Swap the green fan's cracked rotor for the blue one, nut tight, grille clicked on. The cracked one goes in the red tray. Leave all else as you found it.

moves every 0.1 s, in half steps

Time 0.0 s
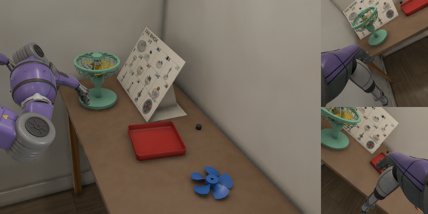C532 R432654496500600500584500555096t515488623i521606624m504606625r487607622e431626412 L358663544500600500416500445096t515512623i521394624m504394625r487393622e273647512

hold
Rm500498500
Ri498500500m500481499r500489501
Ri496500500m500456485r500458494
Ri495500500m502445462r502437467
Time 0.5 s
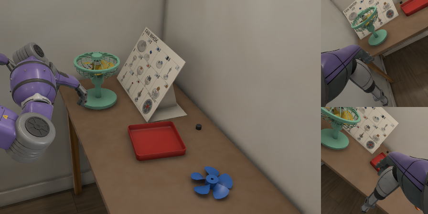C532 R432654496500600500584500555086t515488623i518605624m504572617r487577620e431626412 L358663544500600500416500445096t515512623i521394624m504394625r487393622e273647512

Rm502459456r503449447
Ri498500500m502482469r502478457
Rr501496479
Rm500499494r500499493
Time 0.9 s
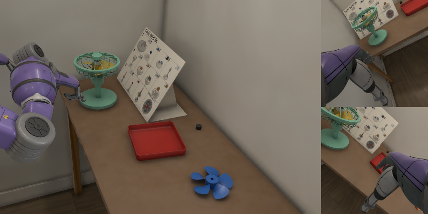C532 R432654496500600500584500555071t515488623i516605624m506543578r490540570e431626412 L358663544500600500416500445096t515512623i521394624m504394625r487393622e273647512

Ri500499500m500500495r500500495
R498496500500512500500t500506501i500494501
R497492503500528500500t500511501i500489501
R493488506500542500500t500512501i500486498
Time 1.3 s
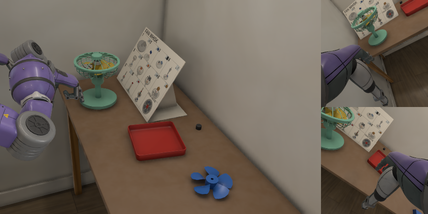C532 R432653496500600500588500547062t515494624i516599625m506543574r490540566e430627415 L358663544500600500416500445096t515512623i521394624m504394625r487393622e273647512

R491488506500548500500t500511499i499486492
R490486509500550500500t500511493i499492493e511460555
R488486511500554500500t500508492i500495493e546384559
R494482508500562500500i500498496e548344567
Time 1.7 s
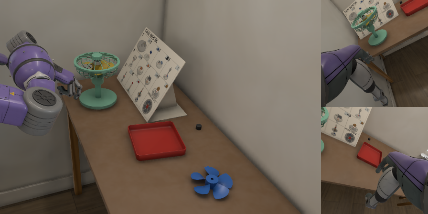C532 R430650498500600501600500505039t515509618i515583616m506543574r490540566e433617427 L358663544500600500416500445096t515512623i521394624m504394625r487393622e273647513

R497484503498560500500t499502494e522370561
R497486503498548500500t500507498i501495499m500500499r500500499e501414549
R496490501500530500500t499501497i500500499m500500501r500501500e497452530
R498496500500512502500t500500499m500500501e498480511
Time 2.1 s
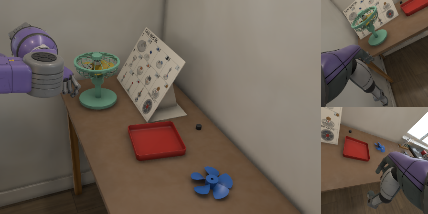C532 R429648498501600500597499475034t515513614i515581614m506543574r490540566e436597437 L358663544500600500416500445096t515512623i521394624m504394625r487393622e273647512

Rr500500501
hold
R500500500500500500500t500499500
R495496505500486500500e504484499 L509506494497498495500
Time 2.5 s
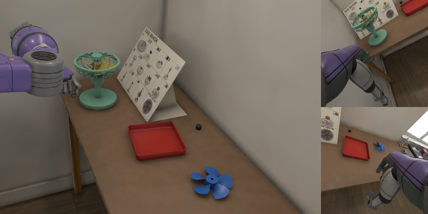C532 R429648499500600500597500476037t515511613i515583614m506543575r490540566e435596437 L358663544500600500416500445096t515512623i521394624m504394625r487393622e273647512

R487488513500464500500e507454496 L523512484491494486500
R482482521500442500500e511434487 L537520475484488473500
R479480523500426500500e515442474 L546528467475484461500
R478482521500420500500e516468461 L549534464471482453500
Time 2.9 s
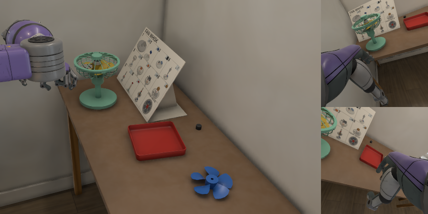C532 R425644503500600500598500521037t515511613i515583614m506543575r490540566e438585434 L368668538523596486423509437096t515512623i521394624m504394625r487393622e275652502

R478480521500416502500e517488451 L553536461468478448500
R482480521500416502500e517494447 L555538461467478446500e504508409
R482484519500416502500e515494449 L553538461467478446500e485496446
R480482521502416500500e512488456 L553536461468478450500e482490473
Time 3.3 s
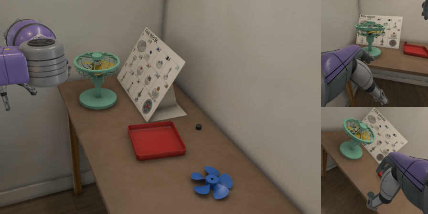C532 R420640507500600499566501575037t515511613i515583614m506543575r490540566e441583424 L381675529561574471441519422096t515512623i521394624m504394625r487393622e275654484

R479480523502418500500 L551536462471480453500e491494486
R481480523502428502500 L546532467477484462500
R484484520500442502500 L535526473484488475500
R489488515500462502500 L523514484490494484500
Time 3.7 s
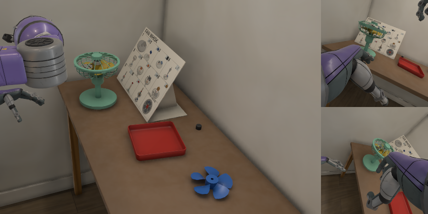C532 R416636512500600500523500597037t515511613i515583614m506543575r490540566e442580419 L391681522580552469454518413096t515512623i521394624m504394625r487393622e276654480

R495494507 L509506494
hold
R500500500 L500500500
hold
B503500502
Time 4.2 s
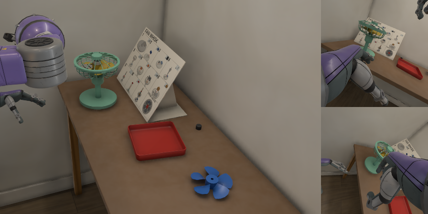C532 R416636512500600500520500598037t515511613i515583614m506543575r490540566e442580419 L391681521581550468454519413096t515512623i521394624m504394625r487393622e276654481

B512501506
B524503512
B537504518
B547505523
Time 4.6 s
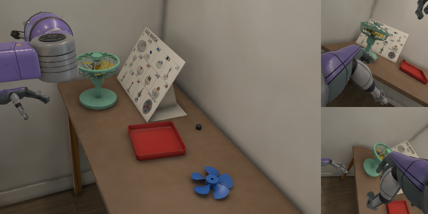C532 R420636521500600500517500599037t515511613i515583614m506543575r490540566e450580429 L395681529582550471457519411096t515512623i521394624m504394625r487393622e281654485

B555506527
B560507530
B564508533
B566508534
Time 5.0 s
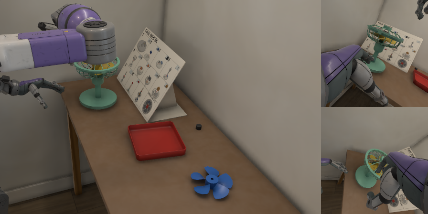C532 R432636545500600500508500600037t515511613i515583614m506543575r490540566e469580457 L406681552584550478465519408096t515512623i521394624m504394625r487393622e297654498

B564508532
B560507530
B554506527
B547505524
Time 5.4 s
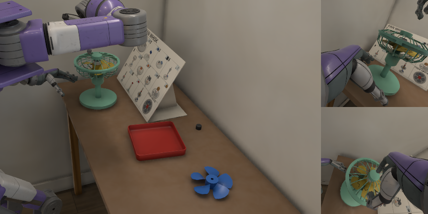C532 R442636572500600500499500600037t515511613i515583614m506543575r490540566e487580487 L415681576585550486474519405096t515512623i521394624m504394625r487393622e311654512

B537504519
B526503513
B513502507
hold
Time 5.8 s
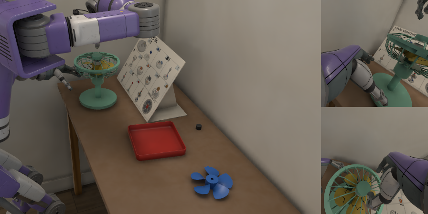C532 R445636586500600500494500600037t515511613i515583614m506543575r490540566e494580502 L419681588586550490478518404096t515512623i521394624m504394625r487393622e317654519

hold
hold
hold
hold
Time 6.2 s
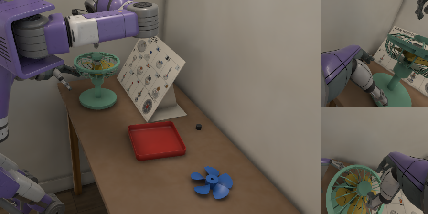C532 R445636585500600500494500600037t515511613i515583614m506543575r490540566e493580501 L418681587586550490478519404096t515512623i521394624m504394625r487393622e317654519

hold
hold
R499518496 L523506495
R499538494 L551514490
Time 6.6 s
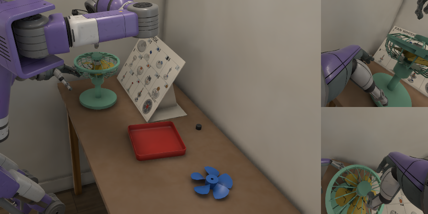C532 R445637585500600500494500600037t515511613i515583614m506543575r490540566e493581501 L420681587586550490478519404096t515512623i521394624m504394625r487393622e319655519

R500552492 L573518485
R501550494 L578520484
R497544497 L579528486
R498530500 L570534490
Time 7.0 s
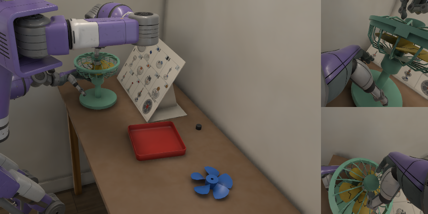C532 R445647583500600500494500600037t515511613i515583614m506543575r490540566e494588501 L436686584586550490478519404096t515512623i521394624m504394625r487393622e335660516

R500516500 L556530493
R500506500 L538522495
R500500500 L520518497
L506518501e496502517
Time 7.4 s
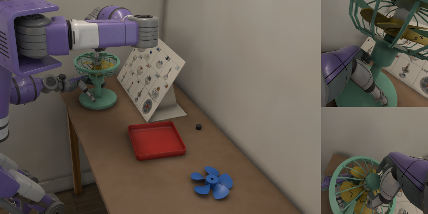C532 R444650584500600500494500600037t515511613i515583614m506543575r490540566e494589501 L445692583586550490478519404096t515512623i521394624m504394625r487393622e342661517

L498520500
L498518500
L500512500
hold
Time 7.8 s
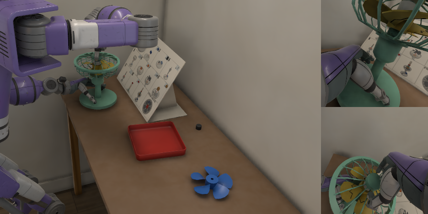C532 R444650584500600500494500600037t515511613i515583614m506543575r490540566e493589501 L445694583586550490478519404096t519512623i521394624m504394625r488393621e341662520

Lt495500500
Lt494500500
Rt501503496i501497496 L500508498t493500500
R500504500t501505494i501495494 L500510498t492499500r498501500
R500506502t501505494 L502514498
R500508502t501504497i501496498 L502516498t490499500
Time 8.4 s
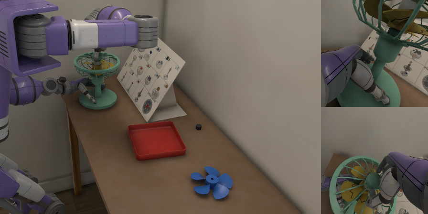C532 R444650584500600500494500600030t516515608i516578608m506543575r490540566e493589501 L445695583586549490478518404096t520513623i521394624m504394625r489393621e340662521

R502506502t501505498i500496499 L502520498r497501501
Rt501505499i501495499 Lt488499499r496501501
Rt500505500i500495500 Lt486499499
Rt500502500i500500499 Lt484499499
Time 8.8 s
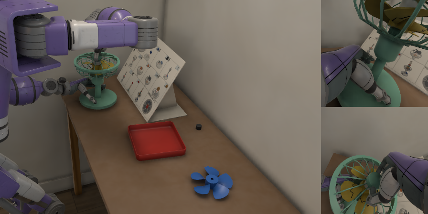C532 R444651584500600500494500600024t517520606i517574608m506543575r490540566e493590501 L445695583587549490478519404096t522513623i521394624m504394625r490392621e340662522

Rt500508498i501490497m500500498r500500498 Lr494502501
Rt502519494i504480491m500500497r500500497 Lt482499499
Rt503527489i505473486m500500497r500500497 Lt481499498
Ri505474486m500500497r500500497 Lt480499498r493502501
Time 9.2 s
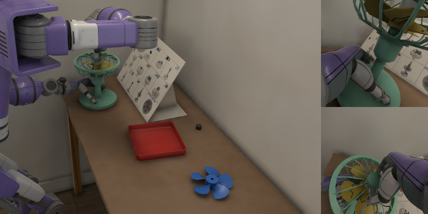C532 R445651583500600500495500600022t518521607i518574608m506543572r490540564e493590501 L445695583587549490479519404096t520512623i521394624m504394625r490392621e341662521

R498498500t502528488i504472485m500500497r500500497 Lt480499498r493503501
R496494501t501528487m500500497r500500497 Lt479498498
R498488502m500500497r500500497
R500482502e502484500 Lt480498498r493503502
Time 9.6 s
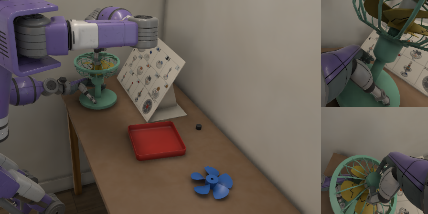C532 R445651583500600499495501600022t517522608i517574608m506543568r490540560e493590501 L445695583587549490479518404096t519513623i521394624m504394625r489393621e341662521

R500476502i505471484m500500497r500501497e502480500 Lt480498498
R500478500 Lt479498498r493503502
R503482503m501500497r500501498 Lt478498497r493504501
R503480503 Lt477498497
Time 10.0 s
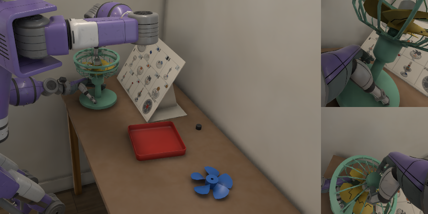C532 R444646583500600500494500600022t517522608i517574608m506543565r490541557e494586501 L445694583587549490479518404096t518512623i521394624m504394625r488392622e341662520

R502478502m500501498r500501499
R500474502 Lt476497497r493504501
R500474502
R500484502
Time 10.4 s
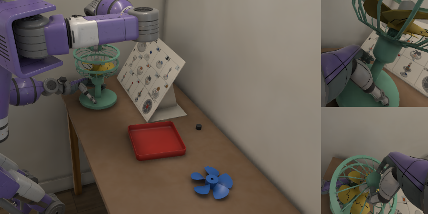C532 R444640583500600500494500600022t517522608i517574608m506544563r490542556e494583501 L446694583587548490479518404096t517513623i521394624m504394625r487392622e341662520

hold
Lr494505501
Lt478497497
hold
Lt479497497
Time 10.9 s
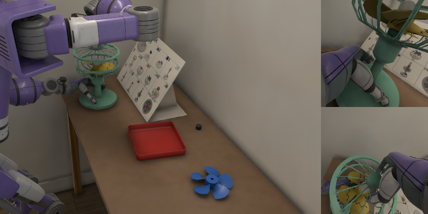C532 R444639583500600500494500600022t517522608i517574608m506544563r490542556e494583501 L446694583587548490479518404096t517513623i521394624m504394625r487392621e341662520

R503500503 Lt478496497
R503502503
Lt477496497r494506501
Lt478496497
Lt477496497r494506502
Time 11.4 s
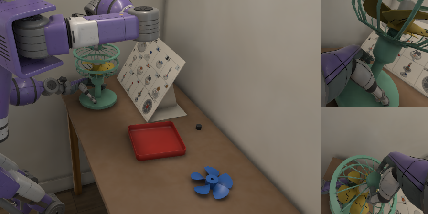C532 R445640584500600500494500600022t517522608i517574608m506544563r490542556e494583501 L446694583587548490479518404096t517513623i521394624m504394625r487392621e341662520

Lt476495497
R504500489500498500500t502524488i505475487m500501499r500501499
R510498465500494500500t502520490i504478490 Lt477495497
R515498441500490500500t502518492i500481492e523492441
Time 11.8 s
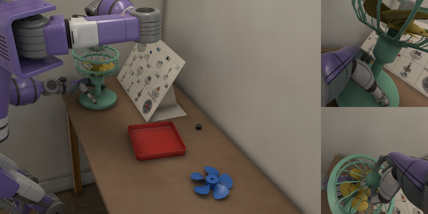C532 R446639578500600500492500600022t515522607i522573609m506545562r490543555e495583498 L446694583587548491479518404096t517513623i521394624m504394625r487392621e341662520

R519498424500488500500t503515493i495483492e524490425 Lt478495498r494507502
R520500417500486500500t503515494i499484493 Lt479495498
R520502417498484500500t502514494i501485494
R520506415498482500500t501513495i501486495 Lt481495498r495507502
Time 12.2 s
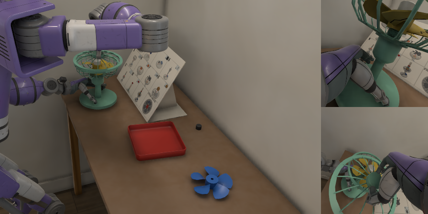C532 R450639560500600501481500598023t517521607i517573608m506545562r490543555e500582480 L446694583587548490479518404096t517513623i521394624m504394625r487393621e341661521

R520506417498480500500i502487495
R520510417498480500500t501513495 Lt481495499
R520512417498480500500t501512496 Lt481495499
R517522424498480500500i502488496 Lt482495499
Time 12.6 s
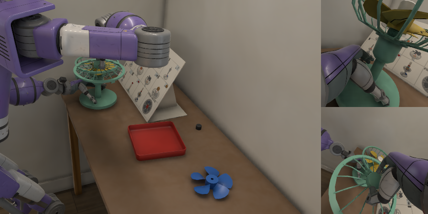C532 R454641542500600501466500594024t517521607i517573608m506545562r490543555e501583458 L446694583587549490479519404096t518513623i521394624m504394625r487393621e341661521

R517532432498480500500 Lt482495499r495507502
R514548452500480500500 Lt481494499
R507566478498480500500e497518486
R503580495498480500500e503522514 Lr495508502
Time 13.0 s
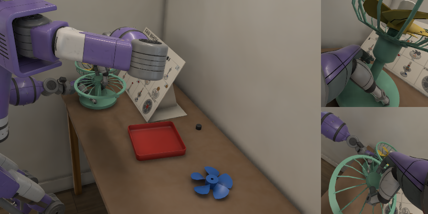C532 R455653533500600500452500588024t517520607i517573608m506545562r490543555e498587446 L445694583587549490479519404096t518513623i521394624m504394625r487392621e341662521

R503584503498480500500e506524525
R500586502500482500500e504526528
R500588502500482500500
R500590502500482500500 Lt481493499
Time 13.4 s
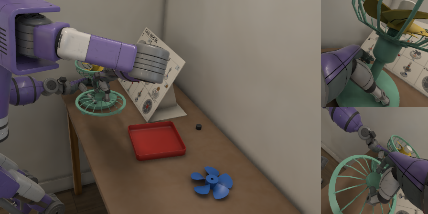C532 R455672533500600500440500580024t517520607i517573608m506545562r490543555e499593452 L446694583587549490479519404096t518513623i521394624m504394625r487393621e341662521

R502588502500482500500
R502584502500486500500 Lr495508502
R500578502500488500500e500530535 Lt481492499
R500568502500490500500e499526531
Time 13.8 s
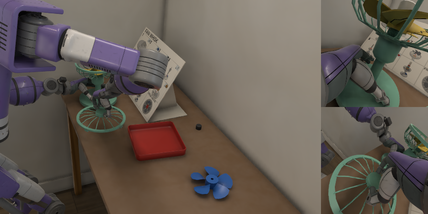C532 R455690533500600500432500573024t517520607i517573608m506545562r490543555e499600460 L446694583587549490479519404096t518513623i521394624m504394625r487392621e341662521

R502546502e498520519 Lt482492500r495509502
R502532502 Lt483492500
R502528502 Lt484492500
R500518502
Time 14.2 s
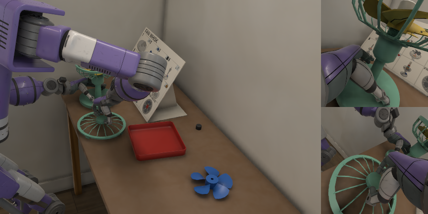C532 R456697533500600500431500573024t517520607i517573608m506545562r490543555e499604463 L445694583587549490479519404096t519513623i521394624m504394625r488393621e341662521

Lt484492500
Lr495509503
Lt485491500
hold
R502502502t500506498i501494498 Lt486491501r495510502
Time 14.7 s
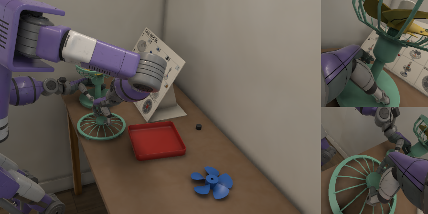C532 R455697533500600500431500573024t517520607i517573608m506545562r490543555e499605464 L445694583587549490479519404096t519512623i521394624m504394625r488393622e340662521

Rt499500500i500499500 Lt487492501
Rt500499500i500501500 Lt487493500
Rt500498500i500502500 Lt487494500
Rt500497500i500502500 Lt487495499
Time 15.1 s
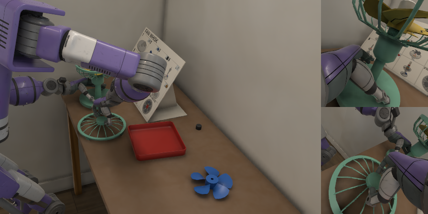C532 R456697533500600500432500573027t517519607i517575608m506545562r490543555e499605464 L445695583587549490478519404096t520512623i521394624m504394625r488393621e340662521

Rt498497500i499502500
Rt499494502i499506502m500499504r500498504 Lt488495500
Rt499496502i499505502m500499506r500497506 Lt489496500
Rr500498508 Lt490495500
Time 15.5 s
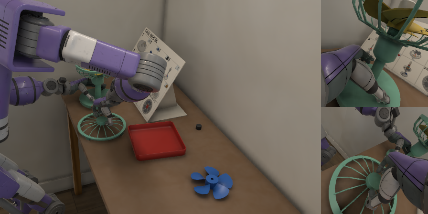C532 R456697533500600500432500573034t516513609i516580610m506544567r490541560e499605464 L445695583587549491479520404096t520511623i521394624m504394625r488393622e340662521

Rm500500506 Lt490496500
Rm500500505r500500504 Lt492496500
Rm500499505 Lr494509503
R500488502r500500502 Lt493496500
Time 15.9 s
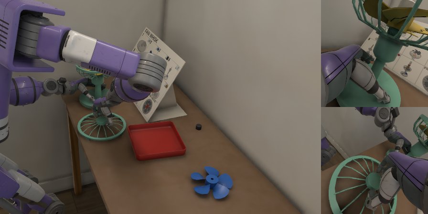C532 R456697533500600500432500573034t516513609i515581610m506544572r490540565e499605464 L445695583587549491478520404096t521511623i521394624m504394625r488393622e340662522

R500466502
R500452502m500500501
R500452500 Lt492498500r493509502
R500464502
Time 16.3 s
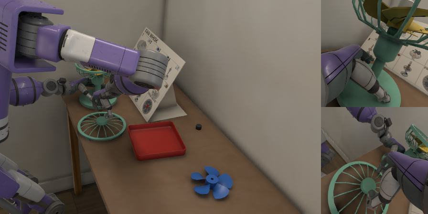C532 R455687533500600500432500573034t516513609i515581610m506543574r490540566e499601460 L445695583587549491479521405096t522510623i521394624m504394625r488393622e340662521

R502484502
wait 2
Lt493498500
Ri500500501 Lt492498500r493508501
Rt500498505i500504506m500500506
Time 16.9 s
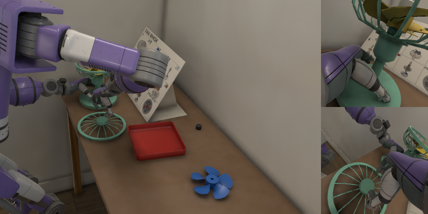C532 R456686533500600500432500573034t516513609i515581610m506543574r490540566e499600459 L445695583587549491479521405096t522510623i521394624m504394625r488394622e340662521

Rt503491512i502513513m499504526
Rt501482514i505520513m499528545
Rt497478508i507516507m499553541 Lr492508502
Rt499485502m500550523
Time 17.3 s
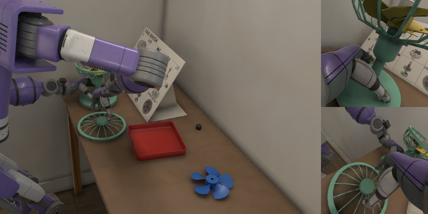C532 R456686533500600500432500573075t516495624i520602625m504569620r490540566e499600460 L445695583587549491478521405096t522509623i521394624m504394625r488393621e340662522

Rt499494500i504504499m502534505
R500500502t500497499m501518500
Rt499499500m501509500
Lr492508503
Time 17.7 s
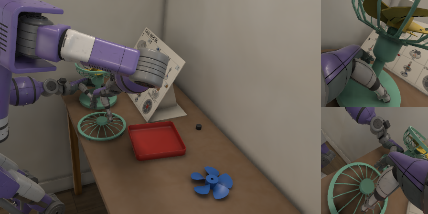C532 R456686533500600500432500573096t515488623i524605624m506605625r490540566e499600460 L445695583587549491478521405096t522509623i521394624m504394625r488393621e340662522

hold
hold
R503474503500516500500t500503501i500493501m500497500 L499518496
R503446505500534500500t500508501i500487501m500491500 L499516496
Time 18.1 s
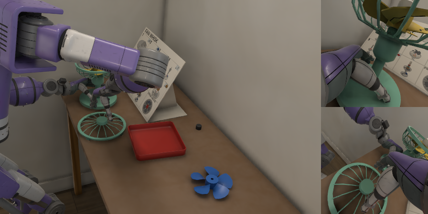C532 R456686533500600500433500574096t515488623i524605624m506606625r490540566e499599458 L445695583587549491479521405096t522509623i521394624m504394625r488393622e340662521

R507428513500554500500t500511501i500485501m500488500e493496450 L499514496
R511420520500570500500t500512500i500488500m500488500 L498512498
R517418529500582500500t500511500i500488500m500488500 L498512498t493499500
R519424539500586500500t500512500i500495500m500488500 L498512498t493499500r494508501
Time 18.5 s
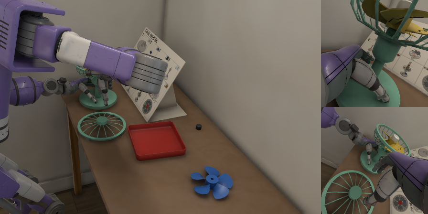C532 R458667537500600500478500597070t515503624i524586625m506591625r490540566e498599450 L446694583587549491478521405096t519509623i521394624m504394625r486393622e340662521

R517432547500588500500t500507500i500495500m500490500
R514440550500588500500t500505500i500497500m500495500 Lr495507501
R511446555500588502500t500504500m500497500e505514610
R508454560500586500500t501511499i500495499m500495499r500500499e498506632 Lr496507502
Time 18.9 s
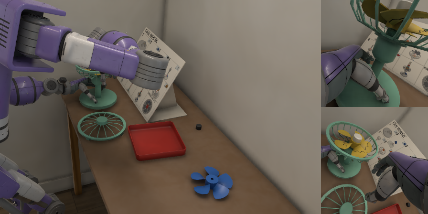C532 R461654547499600500542500591055t515511624i524581625m506581625r490540566e499602466 L446694583587549491478521405096t519509623i521394624m504394625r486394622e340662521

R503458565500586498500t500501500i500499500m500499500r500499500e485498649
R495462569500588498500t500499500i500501500e469496659
R486470573498588500500r500500501e455476660 Lr497506502
R478476575496586501500t500499500e443450653
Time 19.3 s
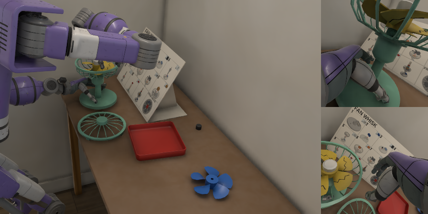C532 R461645561499600501588500547052t515513624i524580625m506580625r490540566e494600497 L445694583587549491478520404096t519509623i521394624m504394625r486394622e340662521

R468480575498586498500e428430644
R456486576500586498500e411426631 Lr497506501
R445494572500580498500e397438616
R439502565500572500500e395458596 Lr497506501
